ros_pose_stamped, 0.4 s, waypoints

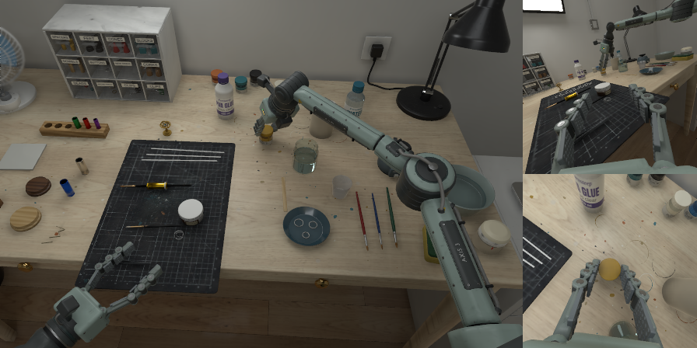R 808 -465 56, 46 -15 -87, -33 -94 -1, 40. L 666 15 68, 18 -98 0, -98 -18 0, 73. Camera 234 84 755, 49 -45 -75, -67 -74 1
right_pose: {position: {x: 0.8075, y: -0.4649, z: 0.0561}, orientation: {x: 0.954, y: -0.162, z: 0.248, w: 0.036}}
right_gripper: {position: 0.0398}
left_pose: {position: {x: 0.6663, y: 0.0146, z: 0.0681}, orientation: {x: 0.542, y: -0.454, z: 0.542, w: 0.455}}
left_gripper: {position: 0.0725}

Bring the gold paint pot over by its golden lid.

right_pose: {position: {x: 0.7837, y: -0.3850, z: 0.1431}, orientation: {x: 0.957, y: -0.146, z: 0.249, w: 0.035}}
right_gripper: {position: 0.0306}
left_pose: {position: {x: 0.6662, y: 0.0148, z: 0.0681}, orientation: {x: 0.542, y: -0.454, z: 0.542, w: 0.455}}
left_gripper: {position: 0.0615}
